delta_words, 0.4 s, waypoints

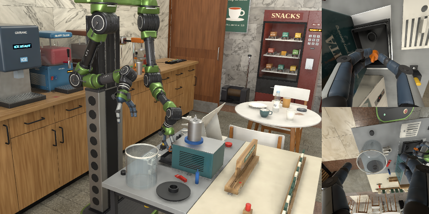R -169 530 1558, 15 98 -9, 52 0 85, 111, tips 0 -65 146, 12 64 147, -12 63 146. L 78 788 1749, 15 98 -13, -69 20 69, 10, tips 0 13 145, 12 -15 146, -12 -13 147. Base. Camera 1623, 1 29 96, 100 -3 0

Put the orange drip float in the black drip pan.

R right 0 tipaway 0 open 1t500500500i500500500m500500500 L left 8 down 3 near 39 tipnear 1 tipleft 1 close 10t500490496i500509497m500508497 B500500500
